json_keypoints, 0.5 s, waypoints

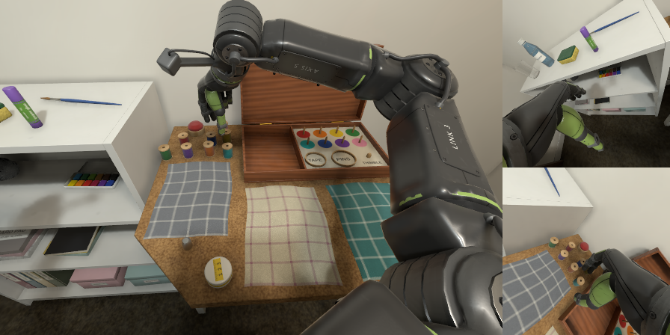R 513 -202 157, 0 0 -100, 100 -3 0, 49, tips 15 14 124, 24 78 125, 7 78 125, -10 40 66, -21 39 60. L 499 251 185, 0 0 -100, -100 0 0, 96, tips 15 12 123, 21 -106 124, 4 -106 125, -13 -107 122, -28 -104 102. Base. Head -31 43. Camera 92 -43 428, 62 -38 -68, -52 -85 0
{"right": {"points": [513.1, -202.0, 276.9, 478.4, -200.5, 156.9, 547.8, -202.7, 156.9], "thumb": [15.1, 13.6, 124.4], "index": [23.7, 77.6, 125.4], "middle": [6.6, 78.4, 125.4], "ring": [-9.8, 40.1, 66.0], "little": [-20.9, 38.6, 59.9]}, "left": {"points": [499.4, 250.8, 305.2, 441.1, 250.6, 185.3, 557.1, 250.6, 185.1], "thumb": [15.1, 12.0, 123.1], "index": [21.1, -105.6, 124.2], "middle": [4.0, -106.2, 125.3], "ring": [-12.5, -106.9, 121.5], "little": [-28.1, -104.4, 102.2]}, "base": [0.0, 0.0, 0.000], "head": [-0.547, 0.752]}

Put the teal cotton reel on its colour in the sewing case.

{"right": {"points": [555.9, -249.2, 193.5, 523.3, -247.6, 73.4, 589.4, -250.9, 73.7], "thumb": [15.1, 15.8, 124.4], "index": [23.7, 77.6, 125.2], "middle": [6.6, 76.9, 125.4], "ring": [-9.5, 40.3, 66.0], "little": [-21.1, 39.5, 60.0]}, "left": {"points": [499.4, 250.6, 305.2, 441.1, 250.4, 185.4, 557.1, 250.4, 185.1]}, "base": [-0.1, -0.2, 0.000]}
